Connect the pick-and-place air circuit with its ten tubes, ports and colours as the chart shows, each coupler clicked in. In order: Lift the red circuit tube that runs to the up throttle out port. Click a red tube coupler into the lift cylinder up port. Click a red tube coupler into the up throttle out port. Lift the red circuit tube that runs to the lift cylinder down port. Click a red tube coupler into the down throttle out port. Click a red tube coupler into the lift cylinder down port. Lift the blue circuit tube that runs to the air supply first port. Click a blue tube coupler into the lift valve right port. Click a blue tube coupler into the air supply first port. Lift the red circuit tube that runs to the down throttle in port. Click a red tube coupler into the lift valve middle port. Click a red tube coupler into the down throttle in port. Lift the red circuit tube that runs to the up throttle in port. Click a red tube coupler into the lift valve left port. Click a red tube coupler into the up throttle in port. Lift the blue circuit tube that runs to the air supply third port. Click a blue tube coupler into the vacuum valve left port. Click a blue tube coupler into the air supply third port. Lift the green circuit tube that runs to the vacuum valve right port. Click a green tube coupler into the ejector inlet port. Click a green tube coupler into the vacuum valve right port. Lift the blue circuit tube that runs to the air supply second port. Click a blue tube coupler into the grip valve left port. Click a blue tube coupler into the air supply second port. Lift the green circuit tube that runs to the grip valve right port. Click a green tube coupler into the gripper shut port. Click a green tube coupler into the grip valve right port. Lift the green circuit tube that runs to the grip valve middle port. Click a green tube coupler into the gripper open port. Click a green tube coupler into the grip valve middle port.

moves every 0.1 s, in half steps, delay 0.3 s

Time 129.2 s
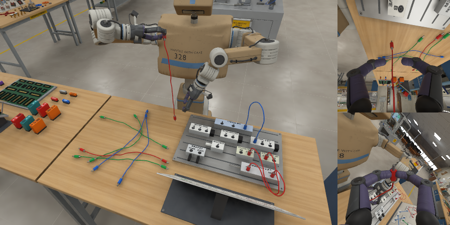C543 R493584459595520525532438429006t500488629i500511630e414595498 L511673448454589507485500401031t500524630i500477631e597602452

hold
hold
hold
hold
hold
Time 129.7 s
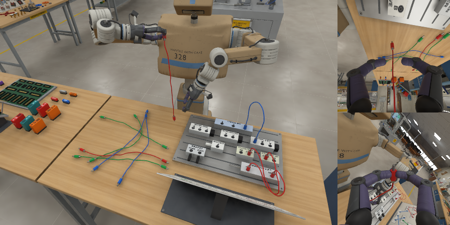C543 R493584459595520525532438429006t500488629i500511630e414595498 L511672448454589507485500401031t500524630i500477631e597602452

hold
hold
hold
hold
hold
